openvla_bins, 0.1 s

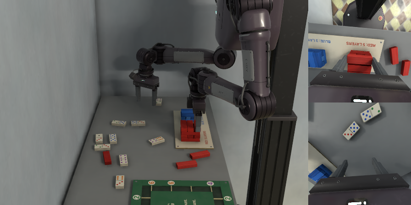R -35 -8 1808, 0 91 41, -83 -23 51, 75. L 175 88 1620, 0 91 41, -2 41 -91, 74. Base. Camera 813, 0 -91 -41

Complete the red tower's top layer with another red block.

128 128 128 128 128 128 173 128 128 128 128 128 128 208 128 128 128
